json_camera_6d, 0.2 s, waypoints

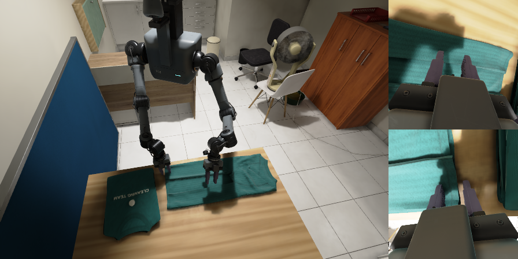R -176 260 1160, 16 78 61, -97 22 -3, 36. L 92 280 1016, -8 96 25, -96 -1 -28, 36. Base. Camera 1838, 1 -67 -75
{"right": {"position": [-0.176, 0.260, 1.160], "rotation": [0.162, 0.584, -0.795, -0.974, 0.224, -0.034], "gripper": 0.036}, "left": {"position": [0.092, 0.280, 1.016], "rotation": [0.267, 0.263, -0.927, -0.960, -0.010, -0.280], "gripper": 0.036}, "base": [0.000, 0.000, 0.000]}

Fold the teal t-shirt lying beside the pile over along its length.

{"right": {"position": [-0.174, 0.261, 1.162], "rotation": [0.161, 0.585, -0.795, -0.973, 0.231, -0.027], "gripper": 0.031}, "left": {"position": [0.092, 0.280, 1.016], "rotation": [0.267, 0.263, -0.927, -0.960, -0.010, -0.280], "gripper": 0.036}, "base": [0.000, 0.000, 0.001]}
